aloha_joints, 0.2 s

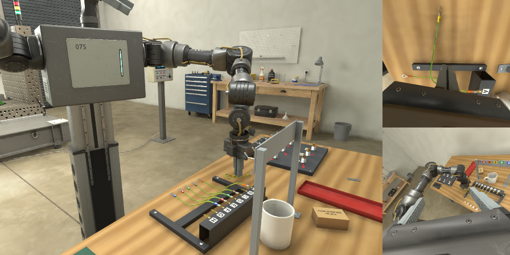R joints 126 27 -60 135 -58 4 -6, 334 34 604, 29 82 -50, 83 -47 -29, 110. L joints 86 37 -113 88 -66 -3 48, 537 325 60, 0 3 -100, 100 -5 0, 2. Torso joints 844. Camera 1073 -287 457, -77 58 -27, 60 80 0
[1.506, 0.650, -1.972, 1.544, -1.149, -0.061, 0.844, 0.02, 2.200, 0.479, -1.050, 2.352, -1.012, 0.074, -0.108, 1.00, 0.844]

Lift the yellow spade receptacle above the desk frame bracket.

[1.621, 0.673, -1.968, 1.628, -1.227, 0.000, 0.899, 0.00, 2.201, 0.479, -1.049, 2.354, -1.012, 0.075, -0.106, 1.00, 0.844]
